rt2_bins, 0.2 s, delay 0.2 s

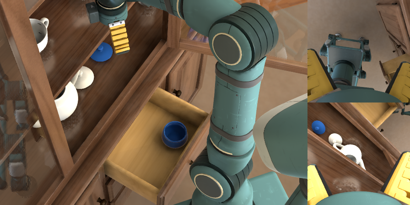R 187 -561 1114, 0 0 -100, 0 100 0, 87. L 461 -62 949, 0 0 -100, 0 -100 0, 87. Camera 365 183 2094, -18 -47 -87, -94 33 1

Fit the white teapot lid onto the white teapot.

0 128 128 128 128 128 128 1 128 128 125 128 128 128 1
